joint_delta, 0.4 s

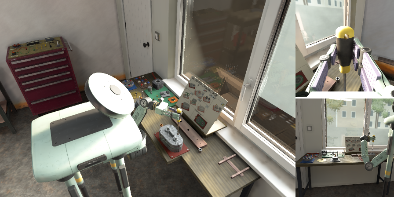R joints -94 45 44 132 56 72 25, 567 77 316, 54 -84 -3, -84 -54 0, 32. Torso joints 589. Base. Camera -6 -764 1209, 32 73 -60, 90 -43 -4

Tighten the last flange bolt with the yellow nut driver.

R488451537564538492481469 B500500500
